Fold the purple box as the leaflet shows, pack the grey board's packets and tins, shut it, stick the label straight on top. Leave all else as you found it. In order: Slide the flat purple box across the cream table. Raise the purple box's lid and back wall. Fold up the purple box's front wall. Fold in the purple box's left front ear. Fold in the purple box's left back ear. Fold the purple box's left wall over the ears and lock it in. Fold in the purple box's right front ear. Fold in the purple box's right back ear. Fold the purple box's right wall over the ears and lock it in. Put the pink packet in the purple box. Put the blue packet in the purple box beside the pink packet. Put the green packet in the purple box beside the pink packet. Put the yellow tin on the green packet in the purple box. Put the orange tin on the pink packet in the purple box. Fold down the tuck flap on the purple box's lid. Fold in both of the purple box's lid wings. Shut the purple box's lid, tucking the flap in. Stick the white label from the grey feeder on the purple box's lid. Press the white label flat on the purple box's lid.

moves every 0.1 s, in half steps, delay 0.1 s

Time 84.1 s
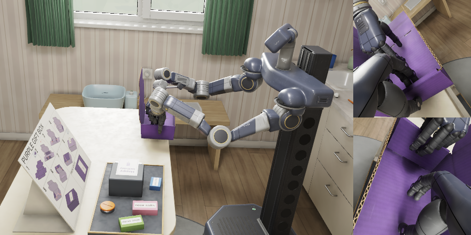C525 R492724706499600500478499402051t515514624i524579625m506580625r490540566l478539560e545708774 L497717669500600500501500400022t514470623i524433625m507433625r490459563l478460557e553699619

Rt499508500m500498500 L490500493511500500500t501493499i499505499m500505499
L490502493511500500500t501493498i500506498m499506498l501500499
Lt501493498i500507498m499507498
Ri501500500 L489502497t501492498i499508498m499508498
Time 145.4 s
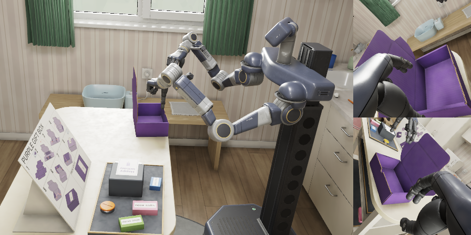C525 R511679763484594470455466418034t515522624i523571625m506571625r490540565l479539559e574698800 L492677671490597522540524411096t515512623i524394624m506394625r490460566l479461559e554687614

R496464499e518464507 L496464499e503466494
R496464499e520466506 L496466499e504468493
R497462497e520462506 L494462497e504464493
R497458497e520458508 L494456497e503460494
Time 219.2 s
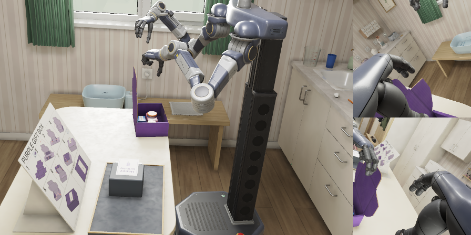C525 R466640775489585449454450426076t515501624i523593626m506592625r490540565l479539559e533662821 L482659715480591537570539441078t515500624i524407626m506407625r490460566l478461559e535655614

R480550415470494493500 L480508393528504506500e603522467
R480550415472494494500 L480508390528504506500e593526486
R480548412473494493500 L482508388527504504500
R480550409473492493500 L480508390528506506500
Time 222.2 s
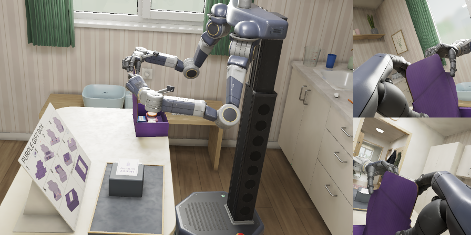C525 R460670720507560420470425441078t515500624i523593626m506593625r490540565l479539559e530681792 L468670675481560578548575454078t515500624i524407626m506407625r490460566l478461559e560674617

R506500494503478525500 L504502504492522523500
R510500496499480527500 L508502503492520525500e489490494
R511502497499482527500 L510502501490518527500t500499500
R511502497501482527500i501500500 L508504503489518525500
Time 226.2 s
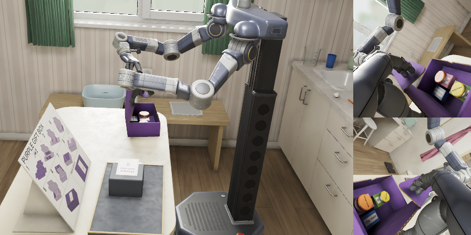C525 R459678724500589455562465430078t514500624i524593625m507593625r490540565l479539559e503659793 L469678671485589542465535413078t515500625i524406626m506407625r490460566l478461559e535652611

R513512479503536492500t502501500 L504514518501464490500
R513510473496534487500 L504512524508466489500t503497500e542526494
R511506466484526484500t504505501 L500506531518474490500t503494501m499503500
R508502463475520483500 L497504534530480493500t503488502i500502500m499504500r500500498l501500498
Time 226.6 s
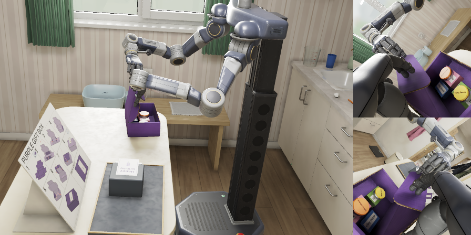C525 R462679721493590457540463416081t512496624i524593625m507592625r490540565l479539559e512667797 L471679675479590538490537407082t512505623i524406626m507408625r490460566l478461559e545658609

R501500476470516482500t504507501m498500500 L493502518535484493500t503484502i500504500m499505500r500500497
R493500493472512483500t503508501 L492500500533488493500t501488501i500501500m500502500l501500497
R493502499480508489500t503508501m500501500 L492502494521492496500t501493501r500500497
Rt502508501m501501500 Lt501496500m500501500r500500497l500500498
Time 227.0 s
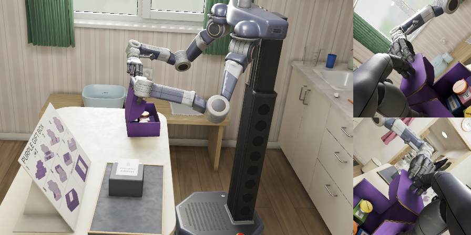C525 R464678717497582443526446420080t515497624i524593625m506592626r490540565l479539559e518674794 L471678679478582553502554416075t514499625i524409626m507410625r490460564l479461558e550666613

Rm501501500 L496504499t501498501i500499500m499500501l500499498
Lt501499501i500498500r499499498
Rt501506501 Lt501499500m500499500r499499500l500499500
R497502494 Lt500496500i499501500m500501500l500500501
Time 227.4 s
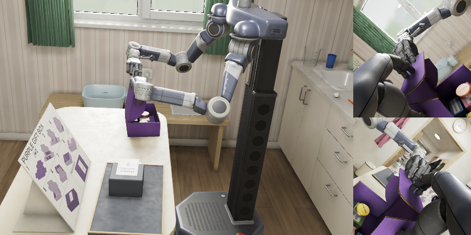C525 R463678717498579439523441423078t516500624i524593625m506593626r490540565l479539559e520675794 L470678679478579557504559419077t514500625i524407626m506410626r490460560l479460555e551667614

Lt500493500i499504500m500503499
R497502494497500497500 L494504497504500499500m500503500
R494500497486504492500 L493502493517494497500m500504500l500500499
R492498503476510484500 L492500489528490494500i500502500m500502500r500499499
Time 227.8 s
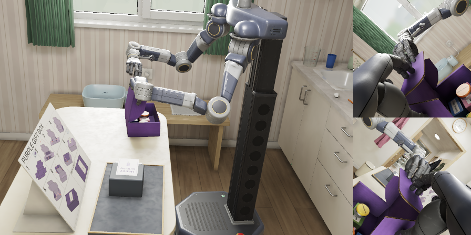C525 R463678717499579438523440423078t516501624i524593625m506593626r490540565l479539559e520675794 L470678679478579558504560420076t514500624i523408626m506411625r490459561l478460555e551667614

R489496503475512480500t500505501 L490500487531488489500i500501500r500499498l500499498e520522514
R487498501479512476500 L489500489527488484500t500497500i501500500m500499500
R486500497490512470500e517506508 L486502492518490476500t501497500i500499500m500498500l501500500
R483502494500512466500 L482504493513488470500t502498500i500498500r500500501l501501501
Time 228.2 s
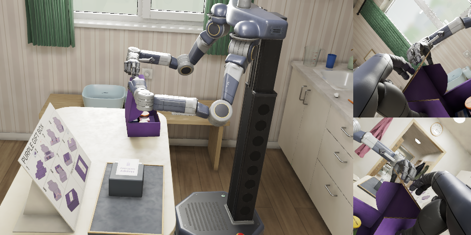C525 R461677718502569427510427432077t515501625i524593625m506593626r490540565l479539559e523678792 L469677677478569569514572432073t513499624i523409626m506413625r490458560l478459554e554671617

R484502493503520475500 L483504494508480475500t502500500m500495500r500501504l500501504
R487504496503530483500 L486506494504470482500l500501503
R490504499503536486500t501504500 L490504493503466486500t502500501
R490502499503536489500t501503500 L490506493501464487500r500500502l500500502e551520506
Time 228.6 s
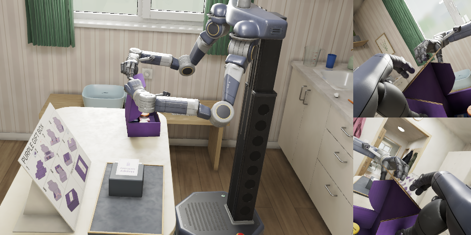C525 R458677719505567426483428433076t515502625i524593625m506593626r490540565l479539559e527679792 L466677676479568571538572442078t514500624i523407626m506408625r490459563l478460557e557673617

R489502497503536489500 L489506494501464487500t503499501r500500502
R487504496504536487500t502502500 L487506496500466486500r500500502
R489504492510526490500 L487506499494474486500t503498500l501500501
R492504489518516493500t502502500 L490508501487484487500r500501501
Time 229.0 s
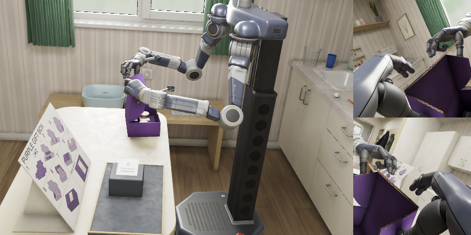C525 R456677719492570429460433438076t515501625i524593625m506593626r490540565l479539559e536684790 L464677675469571563559567455080t514501624i523407626m506407625r490459565l478460559e566676618

R494506483527504493500 L490510507477494486500t503497500
R494508480531496494500e469474531 L490512510472504483500e462440445
R497508480531490497500t502502500 L492512511472510486500e452436452
R501508482528486500500 L494510511475514489500t504497501e452444466
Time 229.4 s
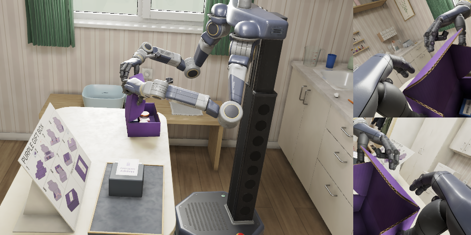C525 R455679718492583445454448428077t515501624i524593625m506593626r490540565l479539559e530681794 L463679676474583549568552448079t514500624i523407626m506407625r490460566l479461559e562668610

R506508483521478504500 L500508511479522496500e458458480
R511508486514470508500t502502501 L507508510484528504500e470476493
R525512494501470513500 L523514508494530511500e500502503
R541518501492474514500 L538520507504528516500e527526510
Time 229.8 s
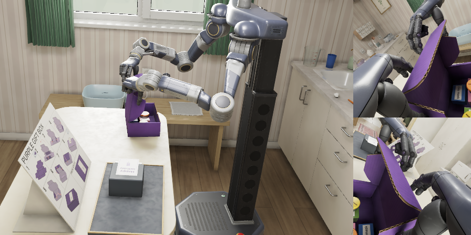C525 R457680716497591458466460415078t515500624i524593625m506593626r490540565l479539559e521674797 L463680678483591538561540432079t515501624i523407626m506407625r490460566l479461559e553660606

R551526506484474516500 L549528507510528518500e547542518
R555534507482472516500t502504501 L555536507511528520500e551546525
R551542506484470516500 L552542507508530520500t501496500e541538527
R542544503490470513500 L542544506506530517500e528528523
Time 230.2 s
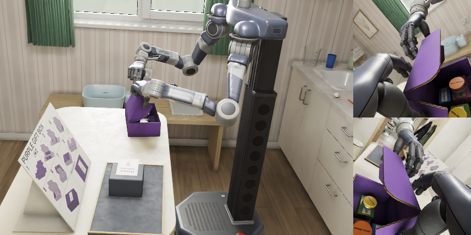C525 R466684717496588452490452413078t515499624i523593625m506593626r490540565l479539559e531680795 L473684680480588544540548422079t517501625i523406626m506407625r490460566l479461559e562669611

R523530500494480506500t501504500 L523532503504520510500
R506514497 Lt499495501i501501500
hold
Rt501504500
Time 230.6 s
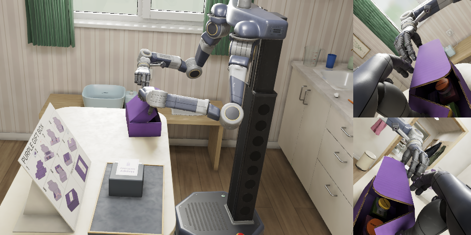C525 R474691718498584446509446416078t515500624i523593625m506593626r490540565l479539559e535683794 L481691682479584550521554419079t517501624i523406626m506407625r490460566l479461559e565673614

Li501501499
R497502497501502501500 L496502499t498495500
R499496504510512501500t501505501i501501500 L494492494
R500492508518522501500 L490480490
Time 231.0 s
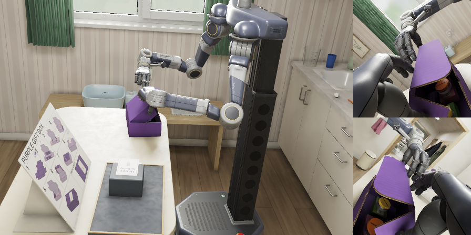C525 R474691718497585447508447415078t515500624i523594625m506593626r490540565l479539559e535683794 L481690682480584550521554418078t516500624i524407625m506407625r490460566l479461559e565672614

R504492504524524499500 L490474487i501501501
R504492501524524493500t500499500i500498501 L486478489499500499500i500500501
R504494499523524489500t499497500i500497501 L467492510486502492500
R503494497524524487500t499496500 L449506531475502483500t500502500e415442475
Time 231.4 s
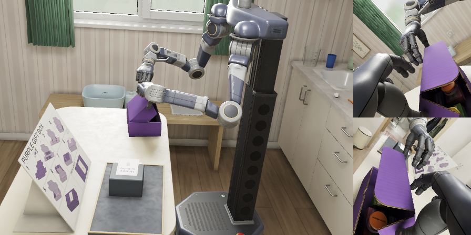C525 R476689720491592461493461408075t516504625i524596625m506593626r490540565l479539559e538683795 L479685680480584550521554418074t515496625i525407625m506407625r490460566l479461559e563670612

R503494497524524487500i500497500 L442510541472500480500t500502500e400432484
R503496497523524486500 L441512542470500482500t500501500e395432503
R503496497520524486500i500501500m500499500 L441512542470502484500e394430518
R504496496517524483500t500509501i500498501m500496500r500501499l500500499 L441512542472502483500
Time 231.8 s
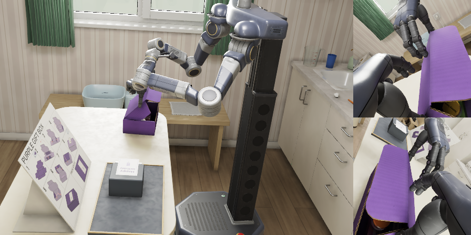C525 R477687722496598482469481407080t515498625i523592626m506593626r490540565l479539559e533681796 L467687689495596528526528408082t515504624i524407625m506407625r490460566l479461559e542657610

R504498496516524482500t501518501i501494501m500492500r500500497l501500497 L438520542470500482500t500494501
R504500496514526480500t501525501i501491501m500490499 L435532540472500483500t500492501
R503500494513526479500t501523500r500500497l501501497 L438556528480500489500t501490501
R499498496513526479500t500515499i501494499r500500497 L446580511489500494500t503491501
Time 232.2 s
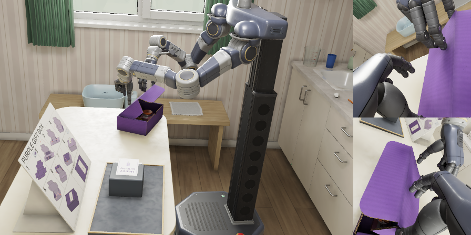C525 R478686723505600491452495413068t516504625i522590626m506585625r491540563l479539557e527678796 L456690696507599509527506404083t513505624i524407625m506407625r490460566l479461559e520644622

R500498497514526480500t500504499i501495499m500498500l500500498 L465596499t501499500e479514549
R503498497513526482500t500502499i500494499m500495500r500500497l500500498e483484508 L486598494t500502500
R503500492510528482500t500491500i500501500m500503501r500500502l500500502 L507576493499500499500t504505500
R503502486506530483500t500480500i500512500m500513501l500499503 L513544493t504503500
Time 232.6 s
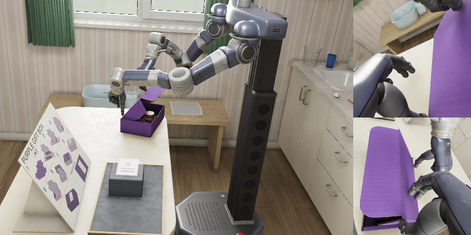C525 R480684723520598499433513427048t515518624i523581626m506579625r491540559l479540554e520674795 L448707699509600503527501404077t513499624i524407625m506407625r490460566l479461559e514647634

R500504480503530483500t500479499i501515499m500514500 L516544490t505502501
R499506470501530484500t500490499i501512499r500500502l500500502 L516544490t508501501
R507504442497522492500t500499500i501507499r500500502l500500502 L514544489507498499500t510501501
R513504419497512500500i500502500 Lt512499502
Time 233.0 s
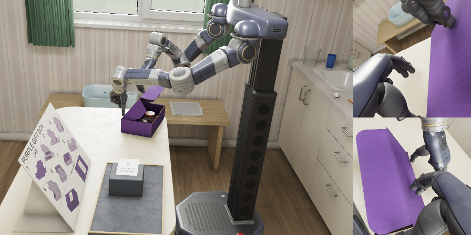C525 R481684720529595495421521442081t515498624i524596625m506593625r491540563l479539557e516673791 L450707700509600500527497404080t508502623i524407625m506407625r490460566l479461559e514647634

R509510435499508516500t501505501i500499500r499500502l500500502 Lt513498502
R497518463499508530500t502508501i500497500 Lt512494502
R486526483494508534500t502511501i500497500e561534524 Lt513491502
R479532487489504534500t501514502i500497501e585544531 Lt514488502
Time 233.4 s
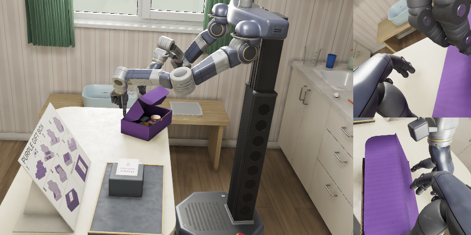C525 R485686708516598491415509448089t515490623i524596625m506594625r490540566l478539560e516675785 L451708699509600499527497404086t510508623i524407625m506407625r490460566l479461559e514647634

R475538486489494534500t499517502e598546530 Lt516486502
R470538482490484533500t498519502e600540527 Lt520484503
R467536479492478531500t497522502i500499500e591530525 Lt523482503
R467534476493476530500t497524502e576520528 Lt525481503
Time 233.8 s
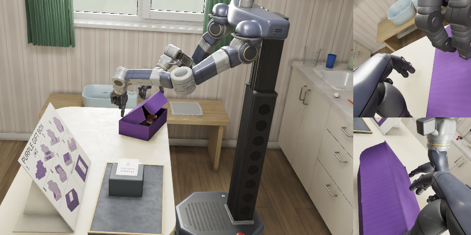C525 R483691707495598483420486442088t518491623i524594626m506594625r490540566l478539560e530682790 L451708698508600499526497403086t503508622i524407625m506407625r490460566l479461559e514647634

R476534479496474527500t495523501e562508534 Lt526479502
R482534482497472525500t493522501e549500541 Lt527480501
R484540484493476524500t490521501 Lt529479501
R487544487492482520500t489520501 Lt530480501
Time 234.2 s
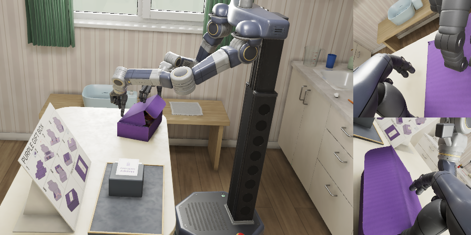C525 R482696704483596477437471428079t522499624i524593626m506594625r490540566l478539560e538684794 L450708698507600498526497403081t504503623i524407625m506407625r490460566l479461559e514647634

R494540492500490508500t487518501 Lt531479500
R499534493513496496500t487518500
R496522493520504486500t487517500 Lt532478500
R494514494524510479500t488514500i503494501 Lt532477500
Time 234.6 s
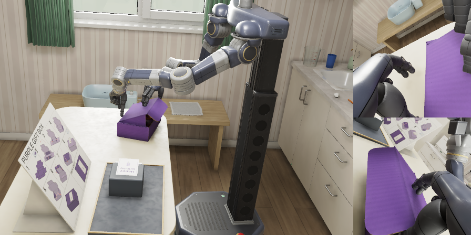C525 R485701704480595477440469426078t517504624i521600624m506595625r490540566l478539560e545684797 L450708697507600498526496403081t505503623i524407625m506407625r490460566l479461559e514647634

R497514497527514473500i503491502m500497501 Lt533476499
R497518500528514472500t491511500i503487502m500495501 Lt533475499
R494522500524508476500t492509501i503483503m500492502e466496486 Lt533474498
Rt493509501i501481504m500489502e480494497
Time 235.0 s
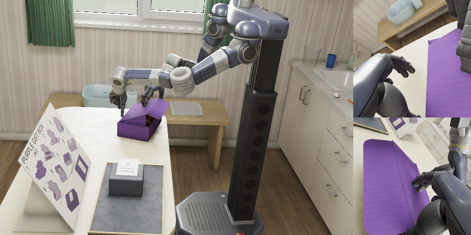C525 R486700704489598486430482431083t513505624i524604623m506601624r490540566l478539560e541686790 L450708697507600498526496403080t507502623i524407625m506407625r490460566l479461559e514647634

R490520501t495512501i500479503m500489501 Lt532475498
Rt496516501i500479503m500488501
Rt497518501i499478502
R492514500510498493500t497520501i498477502m500489500
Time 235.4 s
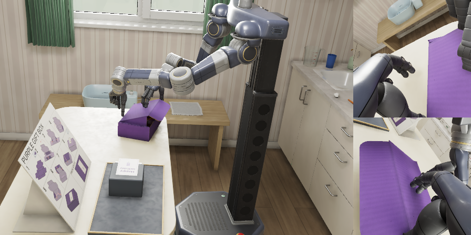C525 R486700705492599488428486431088t511496624i526601624m507597625r490540566l478539560e540686789 L449708697507600498526496403078t510500624i524407625m506407625r490460566l479461559e514647634

R493510499506498494500t498521502i498476502m500489500 Lt529476498
R494504497503498497500t498522502i498476501
R494500497501498499500t499523502i498477501
R493498501503498497500t500524502m500497500 Lt527477499
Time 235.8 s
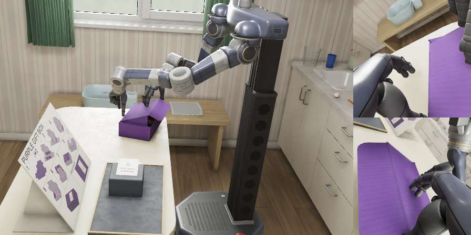C525 R487699705490599486428483432079t512496624i524593626m506587626r490540566l478539560e542687789 L450708697508600498526496403078t513500624i524407625m506407625r490460566l479461559e514647634

R489494506t500523501m500503500
R486494508t500522501m500507500 Lt527478499
R484494510i499487500m500507500
R480490511t498516500 Lt526478499
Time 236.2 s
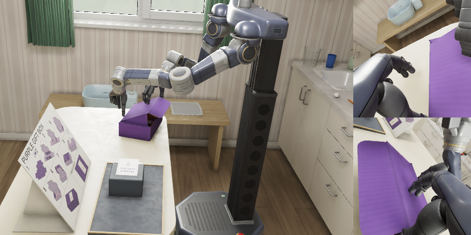C525 R487697707491599486428483433069t515504625i524588626m507589626r490540566l478539560e543687790 L450708698508600498526496403079t513501624i524407625m506407625r490460566l479461559e514647634

R473484510t496513500i499491500 L516542501t526479499
R469480511t495510500i500494500 L511536500508496497500
R469476508t493508500i500498500 L508530497507496499500
R473468504t492506500i501507500 L504522496507496499500
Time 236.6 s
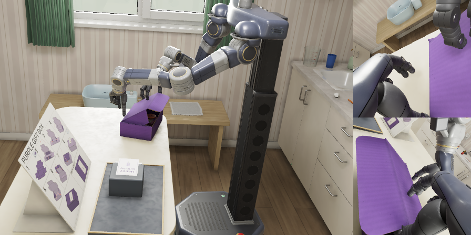C525 R484692710492599487428485432064t520508625i523579626m507593626r490540566l478539560e537684791 L450708697508600498525496403078t516500624i524407625m506407625r490460566l479461559e513647634

R483458497t490506499i501512499 L503514494506498500500t521482499
R489454494t489504499i501511499 L503508497506498500500t518484499
R494456494t491502499i500507499 L500502497503498500500t516490498
R497474494t494499500 L496496496t509499499
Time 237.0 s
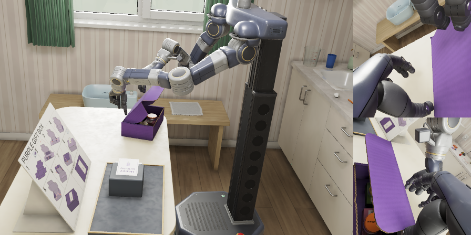C525 R481683710493599487428486432067t513510625i524591626m507593626r490540566l478539560e527680792 L449707697508600498524496403062t532484625i524407625m506407625r490460566l479461559e514646634

R497492497t497496500 L489492494t503506500
Rt500495500 L487494496t491512501
Rt505493500 L490500499t484514501
Rt506494500 Lt484511500
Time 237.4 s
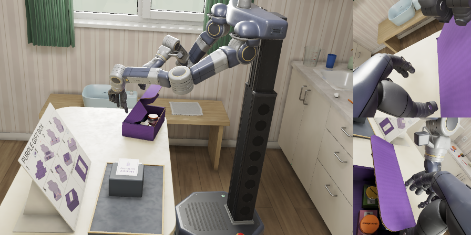C525 R481680710492599488428485432071t509507624i524593625m507593626r490540566l478539560e524678792 L448705697508600498525496403067t535489624i524407625m506407625r490460566l479461559e513646634

R499502496 L497504497t487506499
Rt502498500 L494502497t492503499
R497504494 L490500499
L489500503500508500500
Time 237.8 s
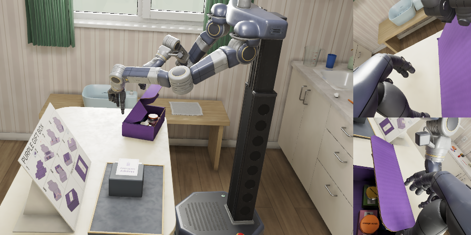C525 R481680710492599488429485432077t514501625i524593625m507593626r490540566l478539560e524678792 L448705697508600498525496403077t517499624i524407625m506407625r490460566l479461559e513645634

L492504506501522499500t499500500
L494506508503532497500
L496508507503534497500
L496514507503532497500
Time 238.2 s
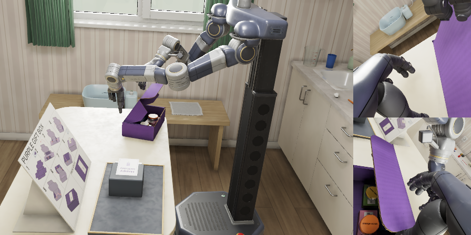C525 R481680710492599488429486432078t515500625i524593625m507593626r490540566l478539560e524678792 L447704699508600498508498400078t515500624i524407625m506407625r490460566l479461559e510644640

L496522507503532497500
L497530506504524499500
L497538500
L496534496500502500500
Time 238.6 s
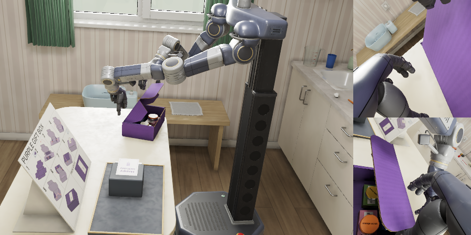C525 R481680710492599488429485432078t515500625i524593625m507593626r490540566l478539560e524678792 L448709701509600499488501401078t515500624i524407625m506407625r490460566l479461559e506642654

L493520496
hold
hold
hold
hold
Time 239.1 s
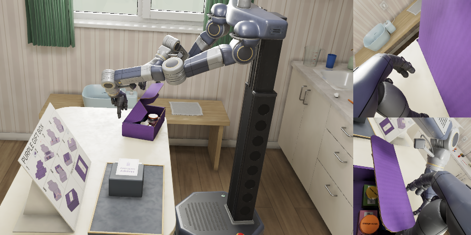C525 R481680710492599488429486432078t515500625i524593625m507593626r490540566l478539560e524678792 L449711700509600499488500401078t515500624i524407625m506407625r490460566l479461559e506644656

hold
R500504494 L489508497
L487508496
hold
hold
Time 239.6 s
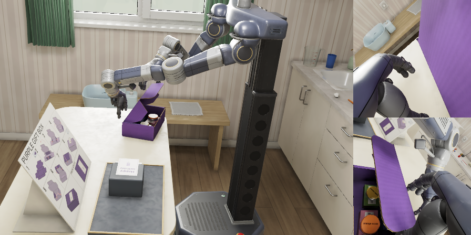C525 R481680710492599488429485432078t515500625i524593625m507593626r490540566l478539560e524678792 L448712700509600499488500401078t515500624i524407625m506407625r490460566l479461559e506643657

R497504500
R496504504
R496506507
R497504508
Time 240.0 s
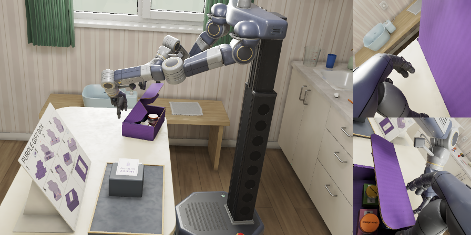C525 R481680711492599488428485432078t515500625i524593625m507593626r490540566l478539560e525679792 L448712700509600499488500401078t515500624i524407625m506407625r490460566l479461559e506643657

R501494513
R504484518
R504474513
R504466501
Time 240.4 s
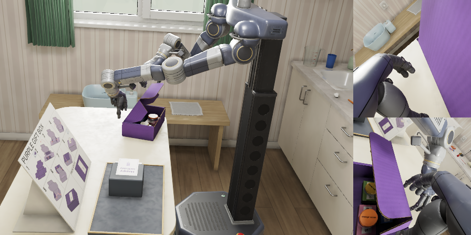C525 R482678715492599488428485432078t515500625i524593625m507593626r490540566l478539560e527679794 L448712700509600499488500401078t515500624i524407625m506407625r490460566l479461559e506643657

R506464497
R506468497
R501480496
hold
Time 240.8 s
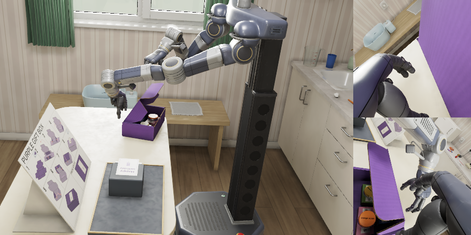C525 R484670715491599488429485432078t515500625i524593625m507593626r490540566l478539560e520675794 L448712700509600499488500401078t515500624i524407625m506407625r490460566l479461559e506643657

hold
R497504497
R497504494501502499500 L492506497
R493506482506508492500 L493508499
R489510466508516483500 L496508499
